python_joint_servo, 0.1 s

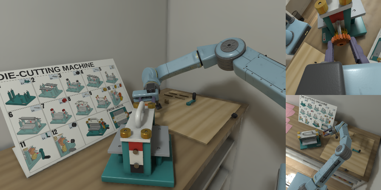R joints 28 61 51 73 -21 110 -145, 583 98 95, -55 72 -42, 82 57 -10, 37. Torso joints 453. Base. Camera 228 539 336, 64 -70 -32, -75 -66 -3
arm.servo_j([0.490, 1.070, 0.886, 1.270, -0.364, 1.926, -2.529])
arm.gripper.move(0.037)
torso.move(0.453)
base.move(0.000, 0.000, 0.000)

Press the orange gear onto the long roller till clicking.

arm.servo_j([0.476, 1.067, 0.876, 1.265, -0.370, 1.950, -2.503])
arm.gripper.move(0.029)
